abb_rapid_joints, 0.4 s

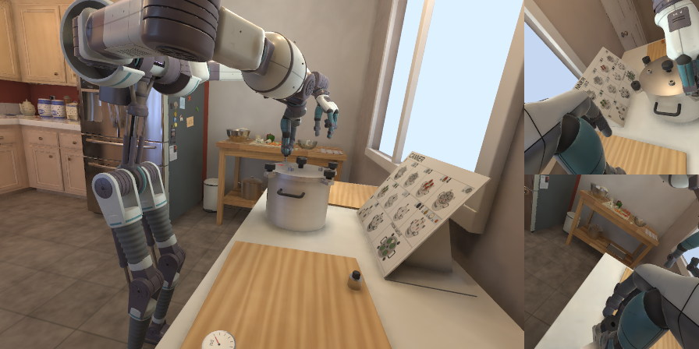R joints 96 37 -95 109 101 -51 -23, 555 50 1089, -2 0 -100, 0 100 0, 22, tips 22 35 153, 34 76 154, 8 79 154. L joints 116 59 -113 101 108 -45 -18, 691 253 1150, -1 0 -100, -62 78 0, 37, tips 21 -19 154, 21 -97 155, 9 -55 93. Torso joints 561. Base. Camera 646 -895 1213, -18 96 -24, 98 20 8
T_ROB_R: MoveAbsJ [96.5,37.2,-94.8,109.2,101.2,-50.6,-23.5], vmax, fine, tool0;
T_ROB_R: g_MoveTo 22.3;
T_ROB_R: Set_thumb [21.8,34.9,152.9];
T_ROB_R: Set_index [33.8,75.8,154.4];
T_ROB_R: Set_middle [8.5,79.4,154.1];
T_ROB_L: MoveAbsJ [116.1,59.1,-113.3,100.7,108.3,-44.7,-17.6], vmax, fine, tool0;
T_ROB_L: g_MoveTo 36.5;
T_ROB_L: Set_thumb [21.2,-18.7,153.6];
T_ROB_L: Set_index [21.3,-96.7,154.9];
T_ROB_L: Set_middle [8.7,-54.6,92.7];
Set_torso [560.6];
Set_base [0.0,0.0,0.0];

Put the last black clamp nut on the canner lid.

T_ROB_R: MoveAbsJ [96.4,37.1,-95.1,109.7,99.9,-49.8,-22.9], vmax, fine, tool0;
T_ROB_R: g_MoveTo 7.4;
T_ROB_R: Set_thumb [22.4,46.3,150.8];
T_ROB_R: Set_index [32.6,69.8,152.5];
T_ROB_R: Set_middle [8.5,73.4,152.1];
T_ROB_L: g_MoveTo 36.3;
T_ROB_L: Set_thumb [21.2,-18.8,153.6];
T_ROB_L: Set_index [21.3,-96.4,154.9];
T_ROB_L: Set_middle [8.7,-54.3,92.5];
Set_base [-0.1,0.0,0.0];
